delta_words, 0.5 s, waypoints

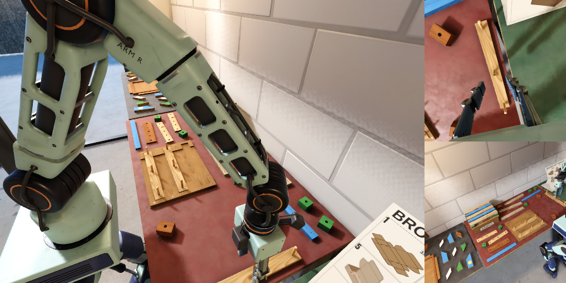R 89 545 236, 0 100 1, 37 1 -93, 58. Base. Camera 630, -1 59 81, 100 1 0

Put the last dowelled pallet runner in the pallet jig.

R right 27 down 54 away 8 tipaway 0 open 1 B500500500
